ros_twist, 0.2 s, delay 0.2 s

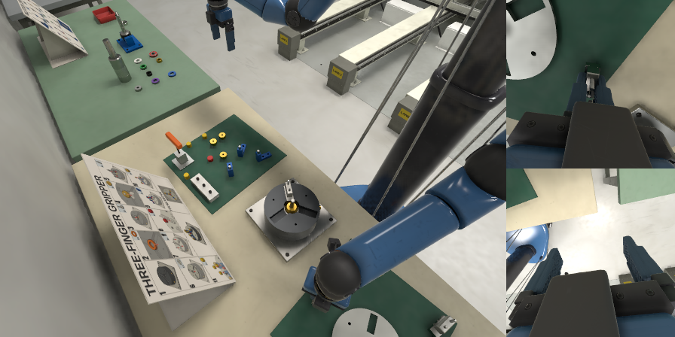R 243 -704 227, 0 0 -100, 0 -100 0, 94. L 521 142 35, 0 0 -100, 47 -88 -1, 16. Base. Camera 698 161 763, -31 -49 -82, -81 58 -5

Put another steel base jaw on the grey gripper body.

right_twist: {linear: {x: 0.000, y: 0.000, z: 0.000}, angular: {x: 0.00, y: 0.00, z: 0.00}}
right_gripper: {position: 0.094}
left_twist: {linear: {x: -0.026, y: -0.135, z: 0.136}, angular: {x: 0.00, y: -0.01, z: -0.31}}
left_gripper: {position: 0.010}
cmd_vel: {linear: {x: 0.000, y: 0.000}, angular: {z: 0.00}}
